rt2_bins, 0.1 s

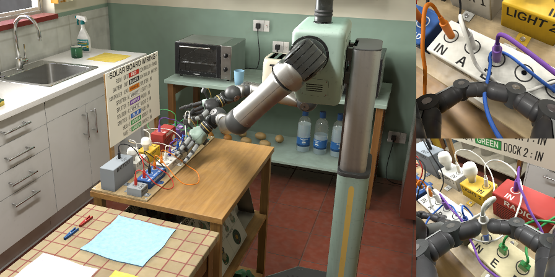R 631 -170 167, 70 59 -40, 64 -77 -1, 5, tips 0 -14 130, 23 88 141, 0 9 131, -23 87 141. L 620 -9 61, 62 41 -66, 43 -89 -15, 0, tips 0 9 128, 23 -91 139, 0 -3 130, -23 -94 136. Base. Camera -149 1865 947, 30 -88 -37, -95 -32 1

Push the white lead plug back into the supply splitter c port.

0 128 128 128 128 128 128 255 128 128 128 128 128 128 128 128 128 128 128 128 129 129 132 128 128 128 255 128 128 128 128 128 128 128 128 128 128 129 129 128 128 128
